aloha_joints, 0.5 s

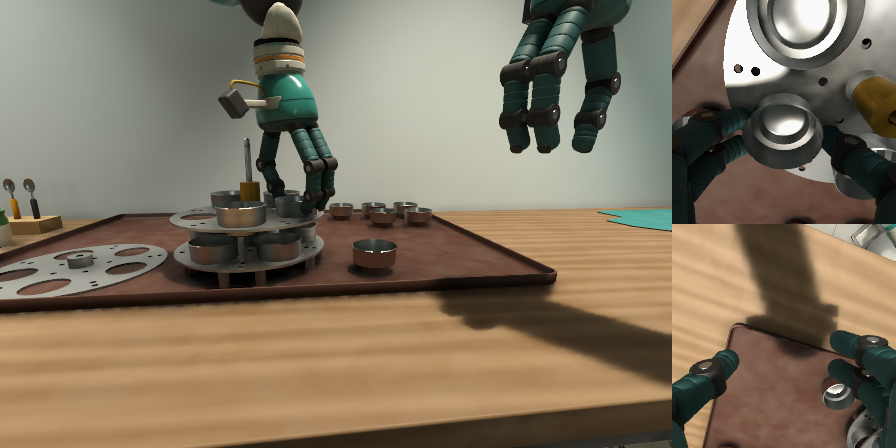R joints 129 42 -77 84 -75 94 106, 518 -5 168, 0 1 -100, -83 56 1, 65, tips 0 -42 145, 12 41 146, -12 40 146. L joints 144 83 -120 110 -73 66 122, 508 275 94, 10 -4 -99, 25 97 -1, 48, tips 0 33 145, 12 -32 146, -12 -33 147. Torso joints 375. Base. Head 27 13. Camera 177 43 150, 87 45 -22, 46 -89 0
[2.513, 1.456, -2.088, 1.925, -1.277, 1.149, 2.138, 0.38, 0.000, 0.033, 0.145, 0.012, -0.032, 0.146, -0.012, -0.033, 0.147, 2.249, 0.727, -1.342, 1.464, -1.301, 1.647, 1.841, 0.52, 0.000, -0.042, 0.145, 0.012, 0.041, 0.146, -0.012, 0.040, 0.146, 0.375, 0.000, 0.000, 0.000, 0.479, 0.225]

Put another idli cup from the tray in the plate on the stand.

[2.513, 1.456, -2.088, 1.925, -1.277, 1.149, 2.138, 0.48, 0.000, 0.040, 0.145, 0.012, -0.039, 0.147, -0.012, -0.040, 0.147, 2.249, 0.727, -1.342, 1.464, -1.301, 1.647, 1.842, 0.52, 0.000, -0.041, 0.145, 0.012, 0.041, 0.147, -0.012, 0.040, 0.146, 0.375, 0.000, 0.000, 0.000, 0.478, 0.223]
